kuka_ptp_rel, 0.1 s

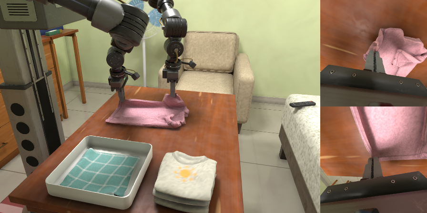R joints 66 -6 -118 102 -58 -31 14, 291 54 46, 1 19 -98, -2 -98 -19, 3. L joints 79 3 -118 73 -61 -3 -15, 520 75 74, 0 2 -100, 4 -100 -2, 3. Torso joints 834. Camera 603 -952 510, -12 89 -44, 99 13 0

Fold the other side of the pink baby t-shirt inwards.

R: PTP_REL {A1 -0.11, A2 1.78, A3 0.16, A4 1.16, A5 1.82, A6 -0.38, A7 -1.80}
R: GRIP(0.0)
L: PTP_REL {A1 0.25, A2 -1.68, A3 -0.04, A4 -1.34, A5 -0.88, A6 0.77, A7 -0.37}
L: GRIP(6.0)
